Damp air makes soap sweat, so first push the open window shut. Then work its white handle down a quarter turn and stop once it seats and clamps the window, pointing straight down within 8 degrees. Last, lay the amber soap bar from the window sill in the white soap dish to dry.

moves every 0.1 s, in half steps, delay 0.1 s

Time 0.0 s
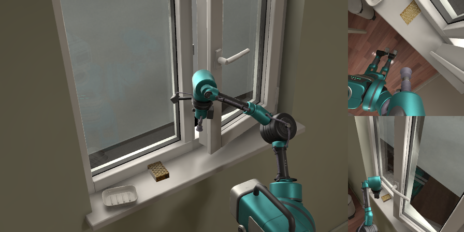C533 R511731578491600500501501600040e575724566

hold
R503498500503502503500
R508492504506502508500
R517486504511504517500
R522480505516506523500
R526476507519508526500
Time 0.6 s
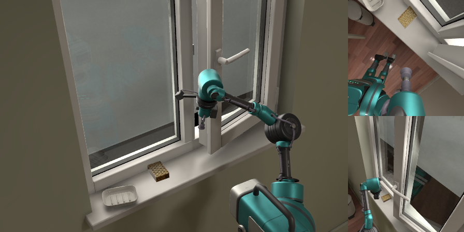C533 R514728579479597508505493600040e582726567

R526474507520508527500
R528476508520508527500
R528476508520508527500
R526474509522508529500
R525474508522508529500
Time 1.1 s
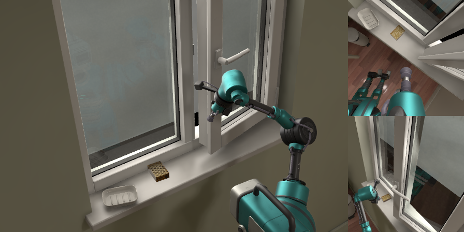C533 R521721581456585529517476596040e595732569

R528476508520508527500
R528476508520508527500
R528474508520508527500
R526474507520508527500
R526476507522510529500
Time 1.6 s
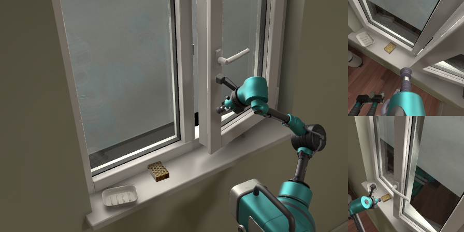C533 R529714583438563548532465588040e604740571

R528476508522510529500
R528476508520508527500
R525476508520508527500
R526474509520508527500
R526474509520508527500
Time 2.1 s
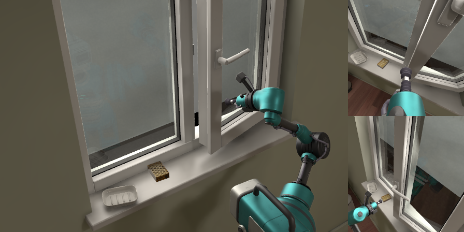C533 R537707586430533563550460577040e609750574

R528476508522508529500
R528476508522508529500
R526476509520508527500
R525476508520508527500
R526476507520508527500
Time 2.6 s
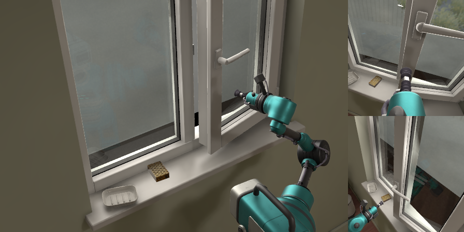C533 R543701588430504571564461566040e611759576

R526476507519508526500
R519480505515508521500
R514488504510506515500
R507494502508502509500
hold
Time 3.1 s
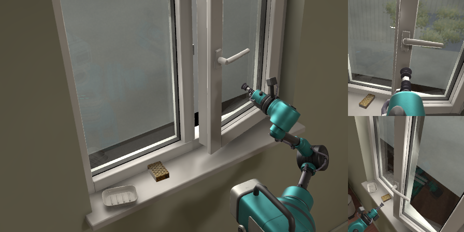C533 R549696589436480574576466556040e611766577

hold
R497500503
R484500516
R472502531
R454502548500502500500
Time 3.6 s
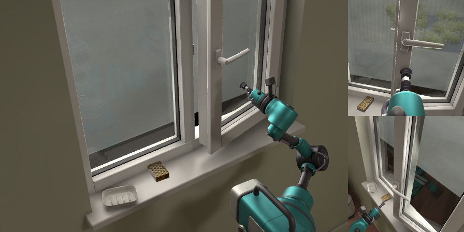C533 R546696593436479574576466556040e611766577

R442504561
R436504564500502500500
R441504560
R453502550
R462500539500502500500
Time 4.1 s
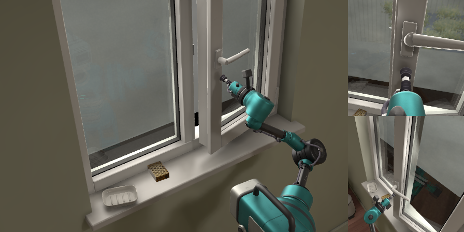C533 R531697608437480575576466555040e608761578

R467500535500504500500e480482504
R467502533500506500500
R464506538500508500500
R464506541500508500500
R466506541497508500500
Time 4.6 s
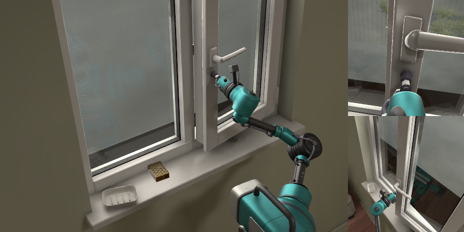C533 R523696616441479578579466551040e603756579

R471504540498508501500
R473504536500506500500
R477506532499504498500
R481504527500504500500
R484504524
